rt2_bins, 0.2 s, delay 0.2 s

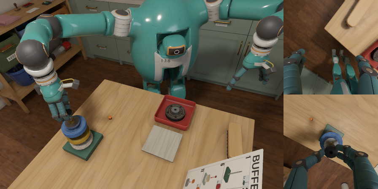R 449 -495 209, 0 1 -100, 100 -7 0, 26, tips 0 -22 145, 12 20 146, -12 22 146. L 445 198 150, 0 0 -100, 0 -100 0, 126, tips 0 75 145, 12 -74 147, -12 -74 147. Base. Camera 919 -295 690, -70 10 -71, 21 97 -8

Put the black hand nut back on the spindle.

0 128 128 124 128 128 128 232 128 128 128 128 128 128 128 128 128 128 128 128 128 128 128 0 128 128 128 128 128 128 128 128 128 128 128 128
